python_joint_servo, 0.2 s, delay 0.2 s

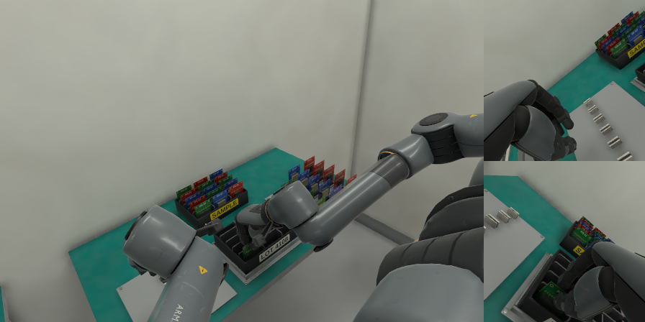R joints 68 11 -89 91 23 -73 92, 496 202 82, 8 2 -100, 95 29 8, 0, tips 17 40 123, 24 53 124, 6 53 124, -13 42 57. L joints -50 82 25 137 36 -49 62, 435 418 177, 7 2 -100, -97 -24 -8, 10, tips 16 -34 123, 25 -60 124, 6 -60 124, -13 -40 67. Torso joints 690. Camera 1 404 643, 79 -32 -52, -42 -90 -9
right.servo_j([1.181, 0.190, -1.561, 1.583, 0.397, -1.272, 1.603])
right.gripper.move(0.000)
right.move_thumb(0.017, 0.040, 0.123)
right.move_index(0.024, 0.053, 0.124)
right.move_middle(0.006, 0.053, 0.124)
right.move_ring(-0.013, 0.042, 0.057)
left.servo_j([-0.878, 1.428, 0.432, 2.383, 0.626, -0.847, 1.088])
left.gripper.move(0.010)
left.move_thumb(0.016, -0.034, 0.123)
left.move_index(0.025, -0.060, 0.124)
left.move_middle(0.006, -0.060, 0.124)
left.move_ring(-0.013, -0.040, 0.067)
torso.move(0.690)

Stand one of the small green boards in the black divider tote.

right.servo_j([1.180, 0.186, -1.562, 1.578, 0.395, -1.271, 1.604])
right.move_thumb(0.017, 0.039, 0.123)
right.move_index(0.024, 0.055, 0.124)
right.move_middle(0.006, 0.054, 0.124)
right.move_ring(-0.013, 0.041, 0.058)
left.gripper.move(0.009)
left.move_middle(0.006, -0.059, 0.124)
